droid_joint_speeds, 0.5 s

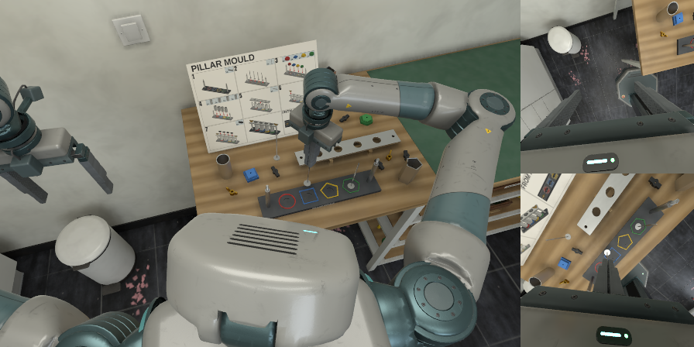R joints 88 42 -80 121 -87 98 -49, 511 -183 162, 1 0 -100, -79 -61 -1, 2. L joints 112 68 -76 127 -62 111 -115, 402 359 330, 0 0 -100, 0 -100 0, 128. Torso joints 712. Base. Camera 3 -10 897, 55 -3 -83, -13 -99 -5

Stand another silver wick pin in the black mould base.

[-0.04, 0.03, -0.01, 0.10, -0.05, -0.03, 0.09, 1.00, 0.00, 0.00, 0.00, 0.00, 0.00, 0.00, 0.00, 0.00, 0.000, 0.000, 0.000, 0.000]
